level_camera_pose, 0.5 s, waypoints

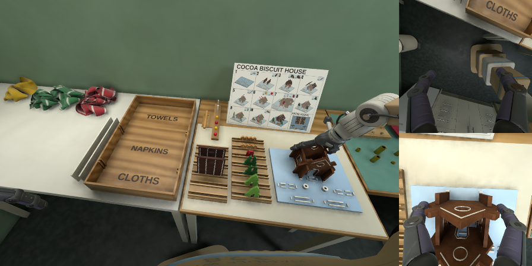R 472 599 423, 2 96 27, 99 1 -13, 126, tips 0 -80 143, 0 70 145. L -390 360 105, 0 100 0, 97 0 26, 121, tips 0 69 146, 0 -69 147. Base. Camera 673, 0 76 65, 100 0 0
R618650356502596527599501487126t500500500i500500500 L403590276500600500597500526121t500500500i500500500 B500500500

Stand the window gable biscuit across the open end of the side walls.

Rt500493496i500509498 L402590276500600501597500526120i500501499
